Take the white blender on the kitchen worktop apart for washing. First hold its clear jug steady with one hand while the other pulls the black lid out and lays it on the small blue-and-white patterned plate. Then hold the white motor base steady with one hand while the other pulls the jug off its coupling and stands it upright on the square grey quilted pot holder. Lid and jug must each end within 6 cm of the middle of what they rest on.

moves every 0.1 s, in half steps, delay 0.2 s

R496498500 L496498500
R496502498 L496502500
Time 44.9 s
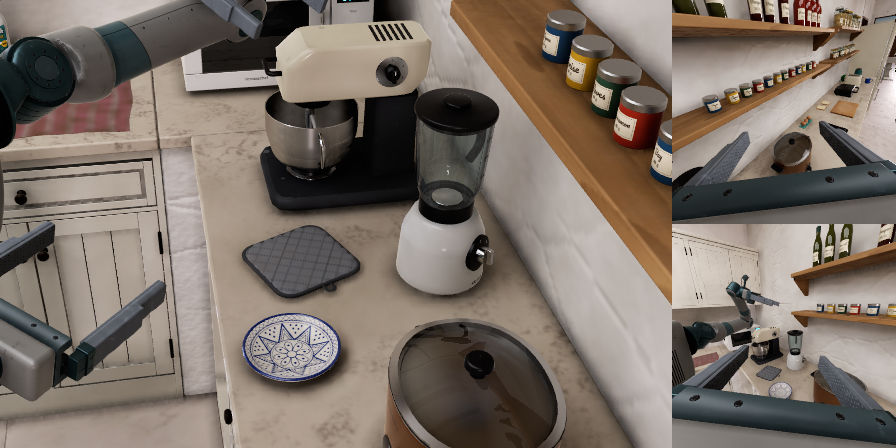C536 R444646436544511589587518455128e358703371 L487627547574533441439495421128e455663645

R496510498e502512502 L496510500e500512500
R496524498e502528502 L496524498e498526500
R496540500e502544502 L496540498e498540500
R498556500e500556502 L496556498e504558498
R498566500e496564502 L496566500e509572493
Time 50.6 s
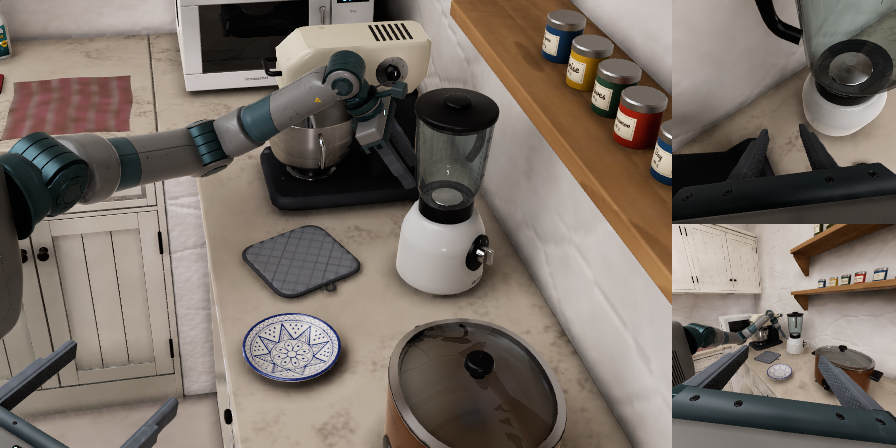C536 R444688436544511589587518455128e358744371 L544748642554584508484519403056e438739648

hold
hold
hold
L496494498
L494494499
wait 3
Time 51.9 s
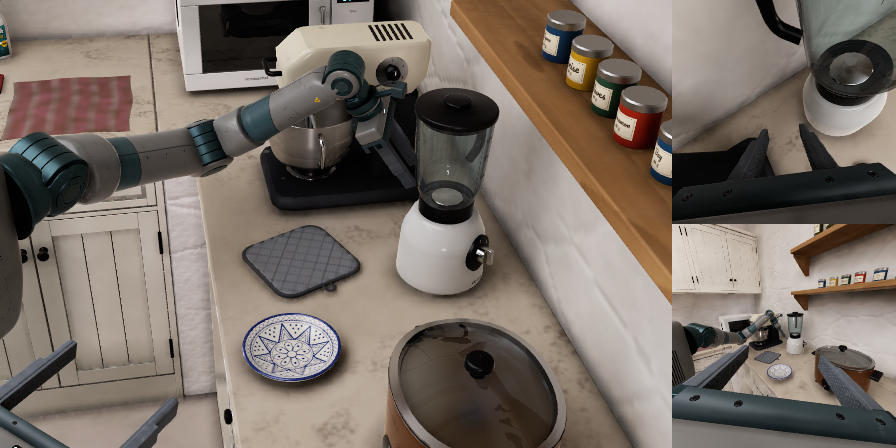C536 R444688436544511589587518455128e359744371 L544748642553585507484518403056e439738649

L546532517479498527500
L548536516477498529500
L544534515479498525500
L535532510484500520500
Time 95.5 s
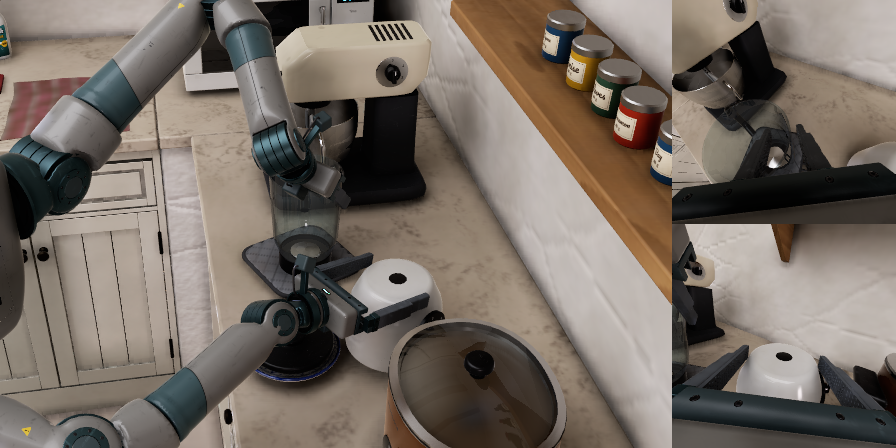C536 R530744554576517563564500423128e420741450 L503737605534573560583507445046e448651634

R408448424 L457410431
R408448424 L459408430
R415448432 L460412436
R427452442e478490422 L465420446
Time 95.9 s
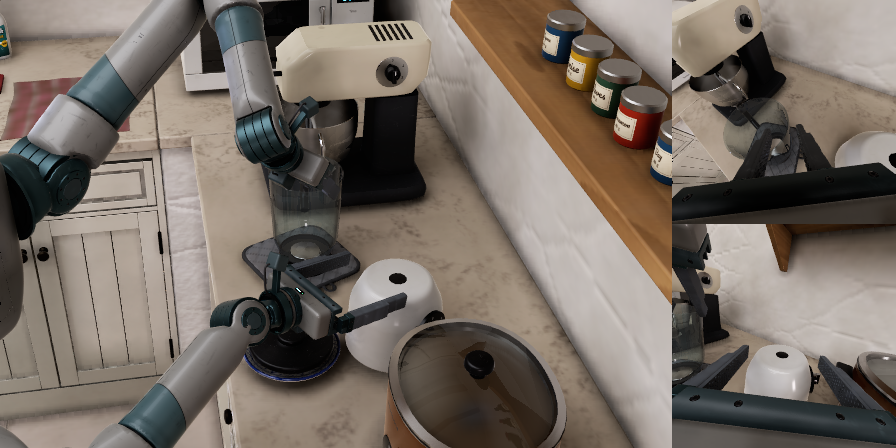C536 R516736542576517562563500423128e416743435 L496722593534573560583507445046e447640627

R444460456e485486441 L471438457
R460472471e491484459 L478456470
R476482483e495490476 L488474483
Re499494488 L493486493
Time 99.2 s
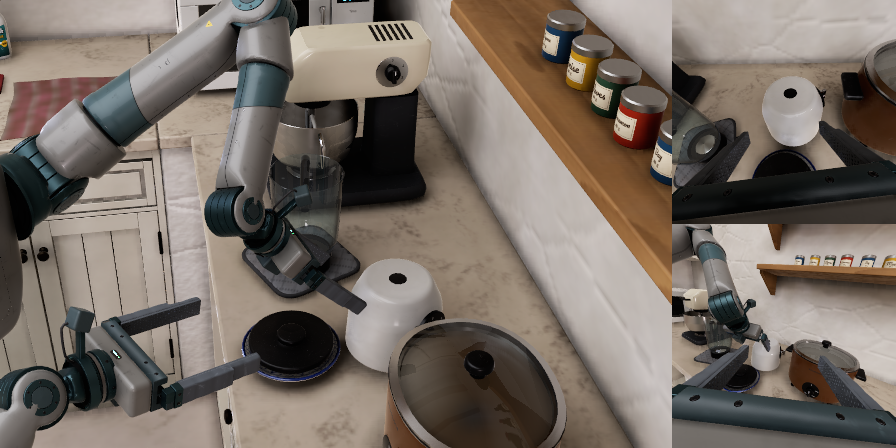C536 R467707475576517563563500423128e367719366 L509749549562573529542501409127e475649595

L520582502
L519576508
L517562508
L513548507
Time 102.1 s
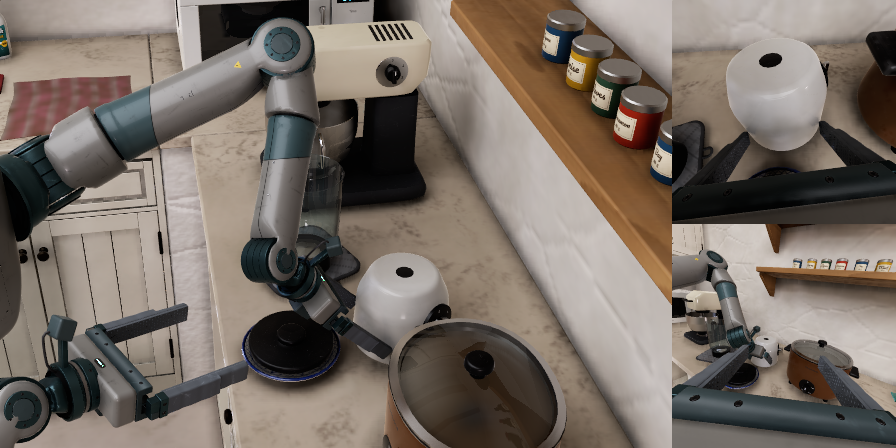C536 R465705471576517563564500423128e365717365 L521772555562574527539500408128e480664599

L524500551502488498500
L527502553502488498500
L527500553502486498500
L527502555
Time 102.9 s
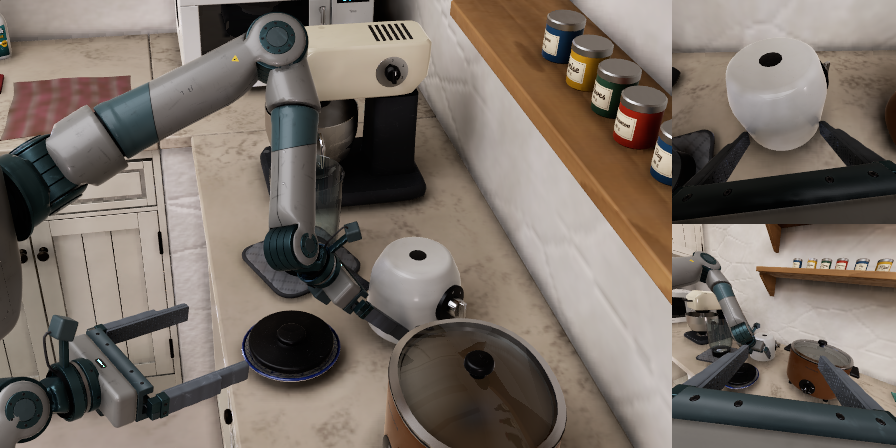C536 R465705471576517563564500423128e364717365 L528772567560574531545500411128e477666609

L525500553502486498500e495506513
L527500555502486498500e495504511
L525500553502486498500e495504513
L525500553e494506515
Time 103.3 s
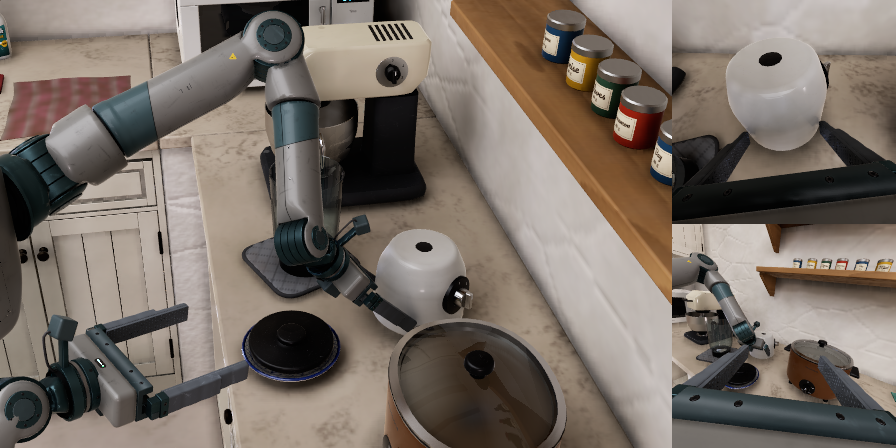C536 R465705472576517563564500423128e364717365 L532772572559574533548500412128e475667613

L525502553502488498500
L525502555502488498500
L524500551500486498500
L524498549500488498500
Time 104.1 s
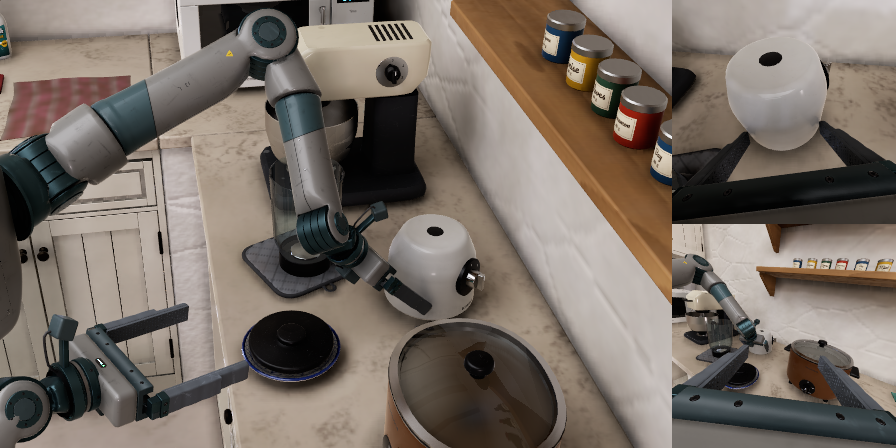C536 R465705471576517563564500423128e364717365 L538772584557574537554500416128e472669619

L525500555502488500500
L525500553502488498500
L525500553502488498500
L525500553502488498500e502504500
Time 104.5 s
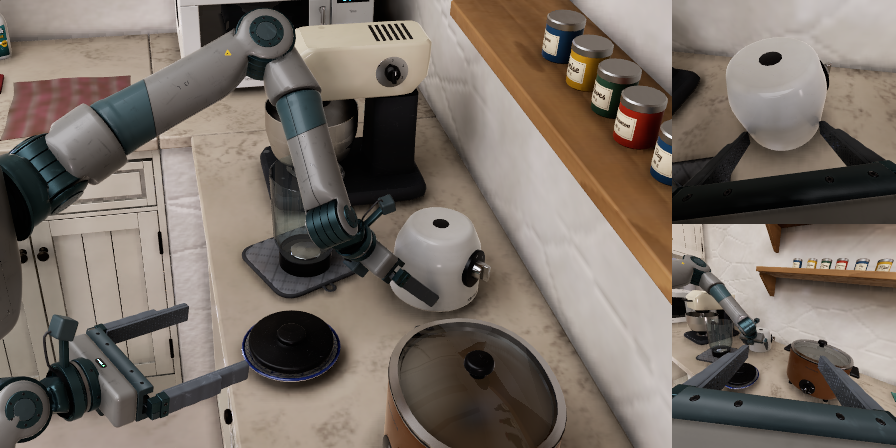C536 R465705471576517563564500423128e364717365 L542772589556574539557500418128e470670622

L522502550502488498500
L520500546502490498500
hold
L509498525502492498500
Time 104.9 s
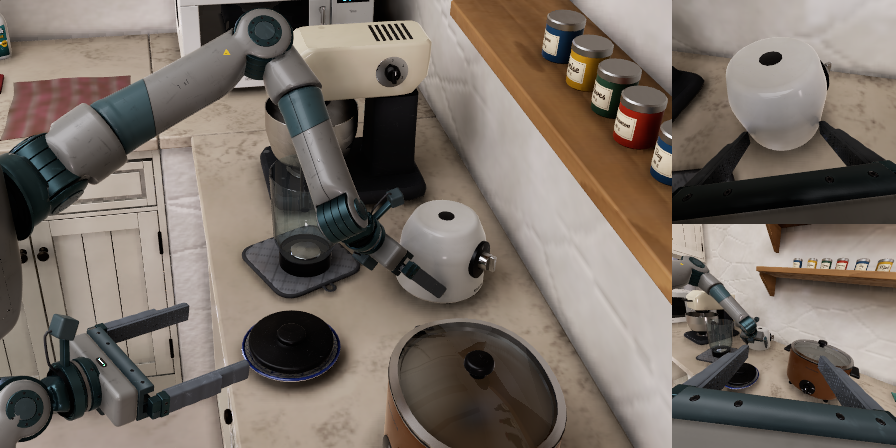C536 R465705472576517563564500423128e365717365 L545772594555574540559500420128e470671624

hold
hold
hold
hold
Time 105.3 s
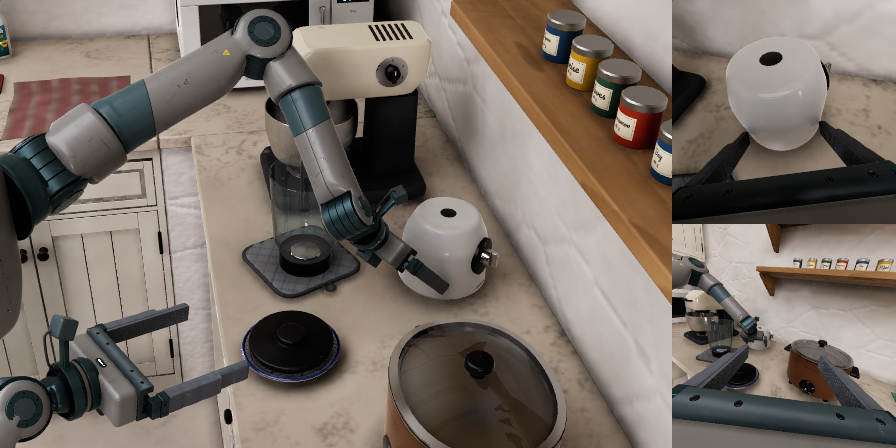C536 R465706472576517563564500423128e364717365 L546772596554574541561500421128e469671624

hold
L494496499
L489492489
L478476470
R496498500 L468454451
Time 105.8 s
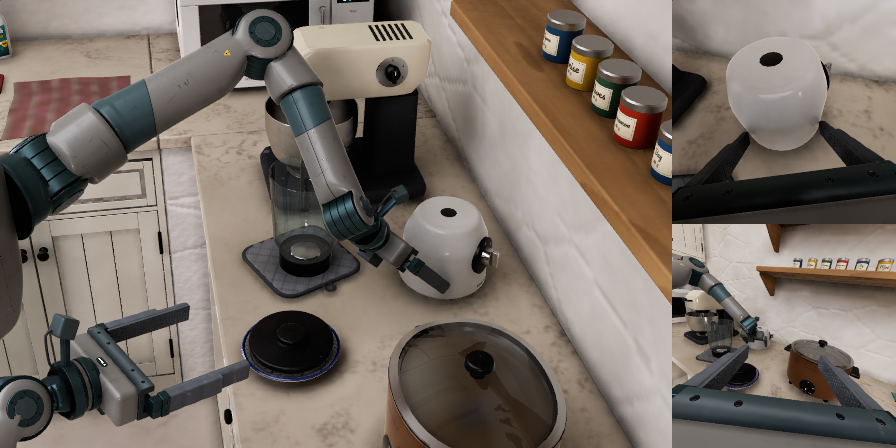C536 R465706472576517563564500423128e365717365 L546772596554573541561500421128e470671623

L460424436
L455400429
L453384429e488424465
L451378429e484420464
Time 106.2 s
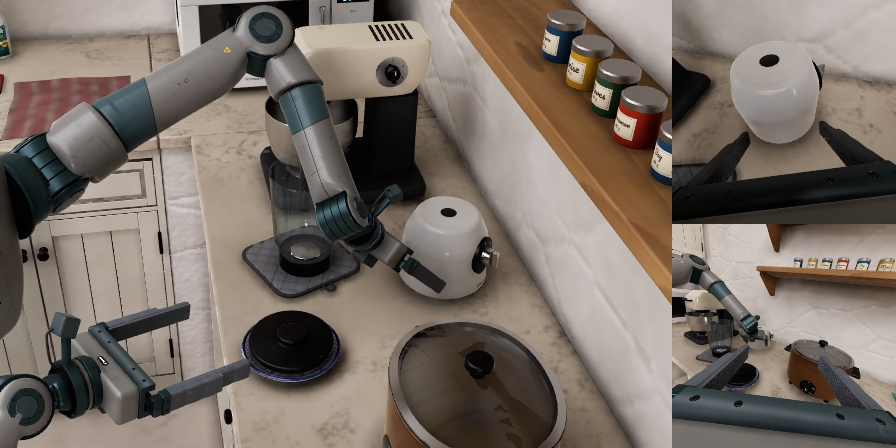C536 R465706472576517563564500423128e364717365 L541766590554573542562500422127e470665620

L451376429
L451378431
L454386437
L457400445
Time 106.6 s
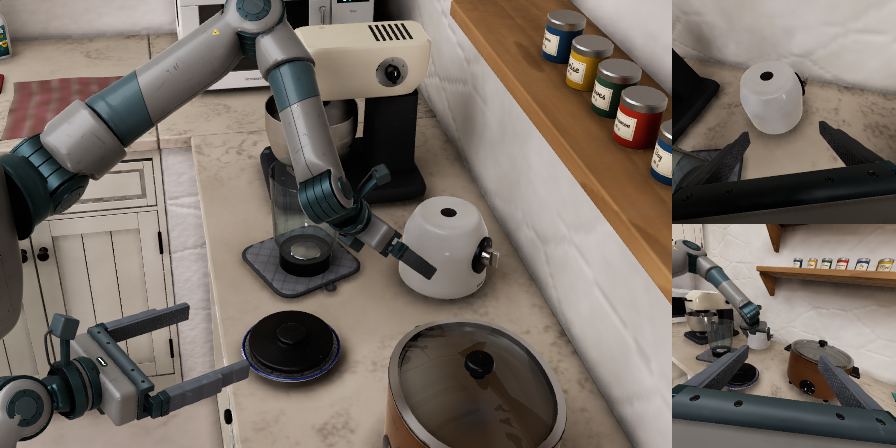C536 R465706472576517563564500423128e365718365 L534748579554573542562499422127e466653616

L467422458
L476444469
L486468482
L491482491
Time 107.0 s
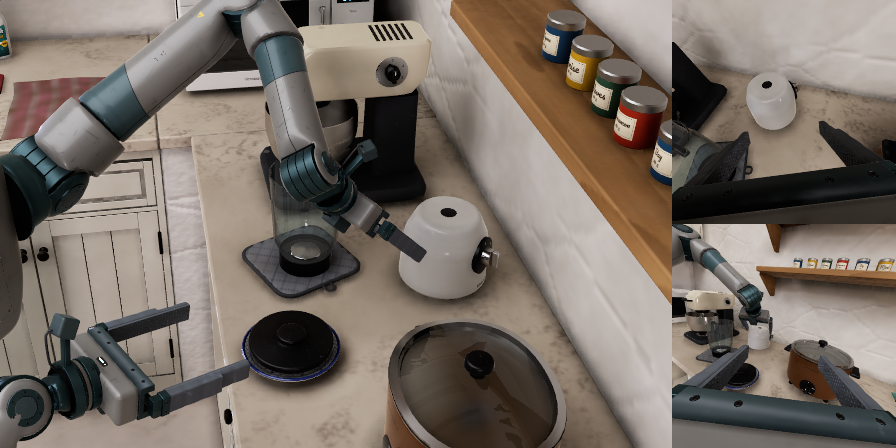C536 R465705472576517563564500423128e365718365 L528732570554573542562500422127e463645612

hold
hold
hold
hold
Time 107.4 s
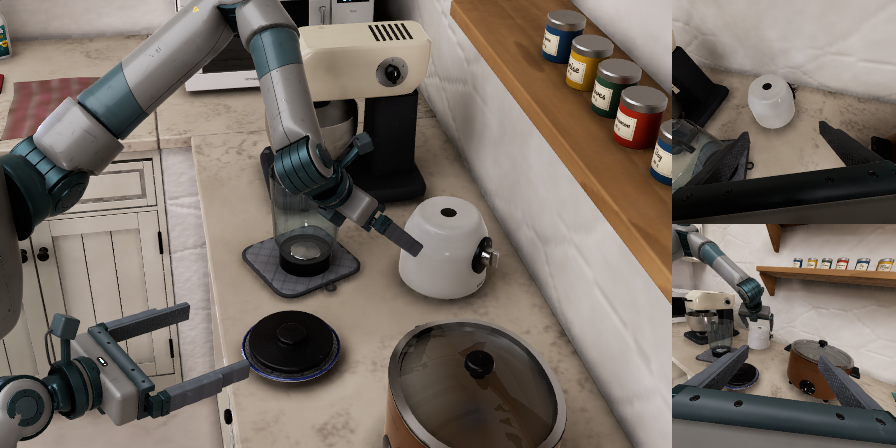C536 R465706472576517563564500423128e365718365 L528730569554573542562500422127e463643611

hold
hold
hold
hold
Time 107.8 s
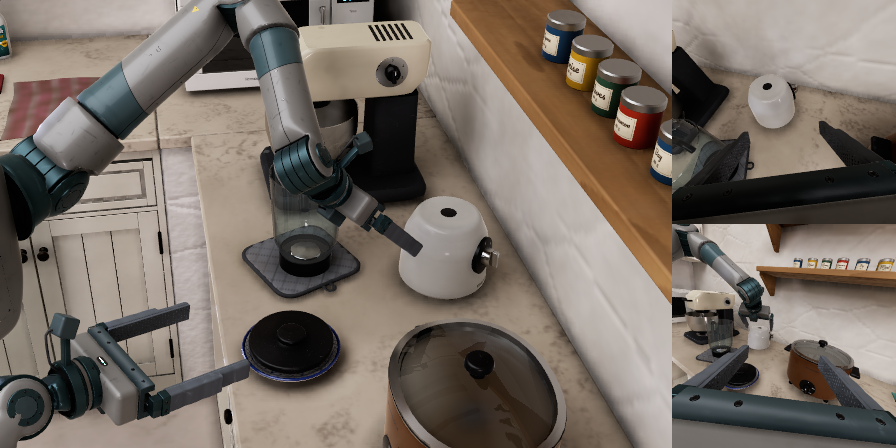C536 R465705472576517563564500423128e365718365 L527730569554573542562500422127e463643611

hold
hold
hold
hold
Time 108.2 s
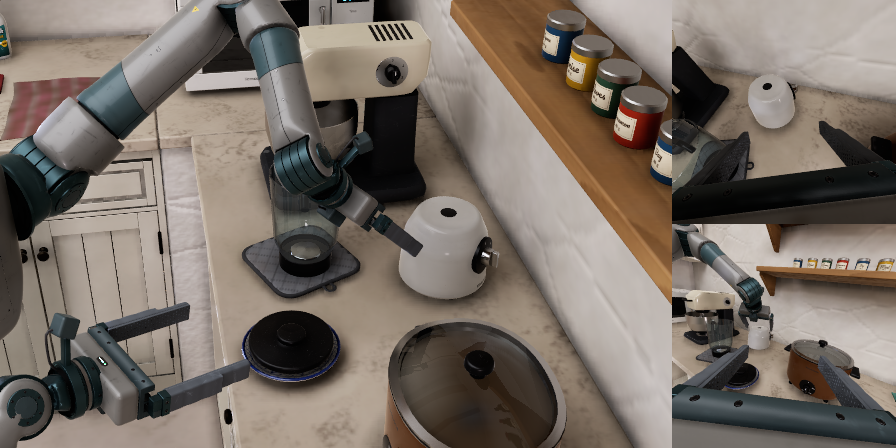C536 R465705472576517563564500423128e365718365 L527730569554573542562500422127e463643611

done
